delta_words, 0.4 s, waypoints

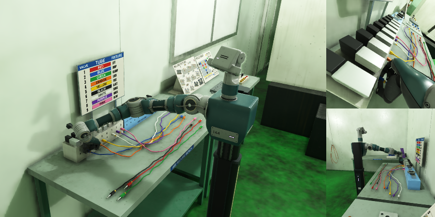R -390 936 1406, -18 98 1, 48 8 87, 2, tips 16 34 106, 18 57 109, 6 45 63, -11 43 56, -22 42 51. Base. Camera 979, 2 42 91, 100 -4 0

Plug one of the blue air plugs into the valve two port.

R right 3 near 1 tipaway 0 close 2t505517490i504483488m500500500r500500500l500500500 B500499500
